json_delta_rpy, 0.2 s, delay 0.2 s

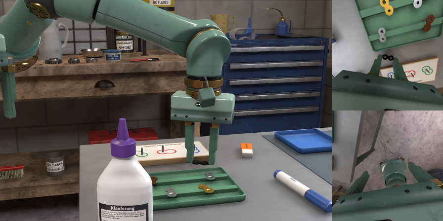R 451 5 141, 0 0 -100, 0 -100 0, 110. L 620 348 24, -1 -2 -100, -89 -47 1, 31. Camera 1051 -218 297, -66 71 -25, 74 68 -1

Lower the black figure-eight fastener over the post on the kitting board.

{"right": {"position": {"x": 0.0, "y": 0.1, "z": 0.0}}, "left": {"position": {"x": -31.4, "y": 0.2, "z": 16.7}, "rotation": {"roll": 0.5, "pitch": 0.1, "yaw": 6.0}, "grip": 0.00}}
